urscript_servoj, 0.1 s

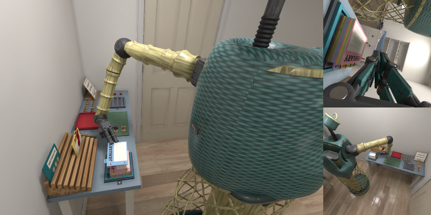R joints 99 49 13 92 16 -81 -68, 501 -344 918, -39 91 -13, -2 13 99, 2. Torso joints 825. Base. Camera 441 429 1596, -23 -84 -50, -97 21 8
servoj([1.7357, 0.8562, 0.2284, 1.6023, 0.2802, -1.4139, -1.1784])
rq_move(249)
set_torso([0.825])
set_base([0.000, 0.000, 0.0000])

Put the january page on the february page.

servoj([1.6957, 0.8468, 0.2389, 1.5960, 0.2857, -1.3978, -1.1876])
rq_move(255)
